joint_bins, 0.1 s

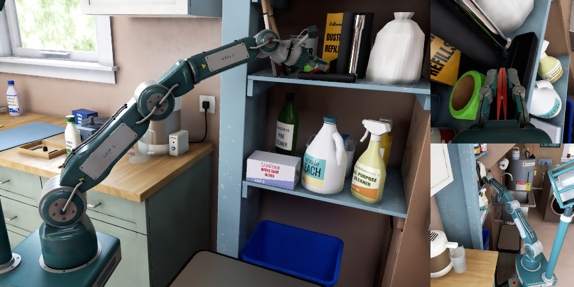R joints 61 39 33 -17 37 -128, 363 -693 1356, 30 -91 -30, -83 -9 -55, 12. Base. Camera -725 -519 1459, 94 13 -33, 15 -99 2

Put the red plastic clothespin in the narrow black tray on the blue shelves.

128 128 128 128 128 128 0 128 128 128
